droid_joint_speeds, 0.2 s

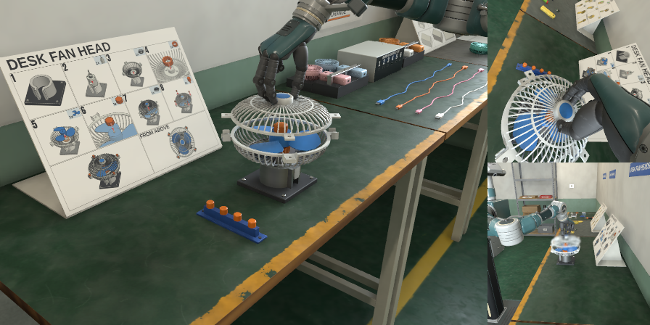R joints 86 38 -78 102 94 -63 -8, 522 16 192, 0 1 -100, 33 95 1, 35, tips 16 21 124, 24 71 126, 6 71 125, -10 42 56, -22 42 51. Torso joints 627. Base. Camera -6 750 478, 58 -69 -43, -76 -65 2

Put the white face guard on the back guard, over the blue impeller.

[-0.11, -0.01, -0.02, -0.01, -0.02, 0.06, -0.13, 0.79, 0.000, 0.000, 0.000, 0.000, 0.000, 0.000, 0.000, 0.000, 0.000, 0.000, 0.000, 0.000, 0.000, 0.000, 0.000, 0.000, 0.000, 0.000, 0.00]
